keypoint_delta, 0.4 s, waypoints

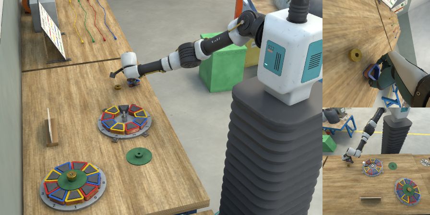R -156 1073 1808, 34 91 22, -53 0 85, 31, tips 15 14 124, 16 77 125, 6 44 71, -10 40 63, -21 39 56. Base. Camera 1093, 0 57 82, 100 0 0

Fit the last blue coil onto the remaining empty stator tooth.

R498463498499497511509501482t501528494i502474494m500500496r500500496l500501497 B500500500
